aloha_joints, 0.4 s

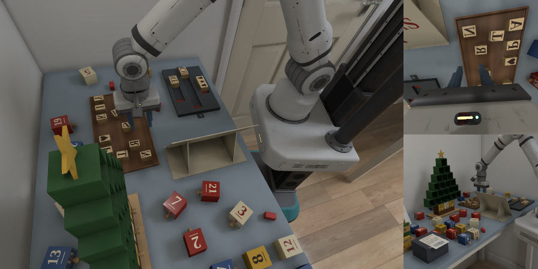R joints -15 31 104 -1 45 89, 567 131 69, 0 -1 -100, 96 27 -1, 39. Torso joints 434. Base. Camera 463 564 601, -11 -60 -79, -99 4 11
[-0.255, 0.537, 1.822, -0.010, 0.788, 1.556, 0.35, 0.434, 0.000, 0.000, 0.000]

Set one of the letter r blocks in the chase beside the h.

[-0.321, 0.619, 1.724, 0.002, 0.802, 1.622, 0.35, 0.434, 0.000, 0.000, 0.000]
